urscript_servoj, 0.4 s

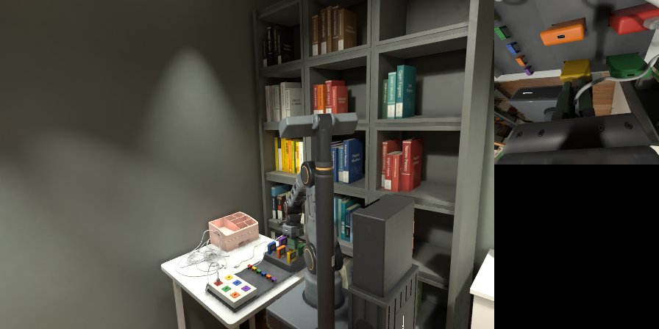R joints 30 1 134 5 53 -33, 305 -128 128, -9 14 -99, -2 -99 -13, 10. Torso joints 401. Base. Camera -495 832 762, 74 -65 -18, -67 -74 -6
servoj([0.5299, 0.0129, 2.3471, 0.0906, 0.9287, -0.5803])
rq_move(228)
set_torso([0.401])
set_base([0.000, 0.000, 0.0000])

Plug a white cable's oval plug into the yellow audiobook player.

servoj([0.4462, -0.0219, 2.3896, -0.0432, 0.8605, -0.4022])
rq_move(253)
set_base([0.000, 0.000, 0.0003])
